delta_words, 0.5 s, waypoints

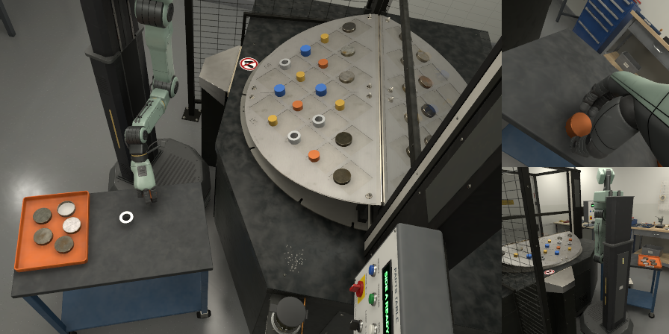R -274 1539 938, 0 100 0, 23 0 -97, 50, tips 20 22 149, 31 91 150, 8 90 150, -13 49 79. Base. Camera 2292, 8 81 58, 100 -9 0

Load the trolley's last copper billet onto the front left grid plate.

R down 10 away 1 tipaway 0 close 24t500502500i500494500m500489500r500500499 B500500500
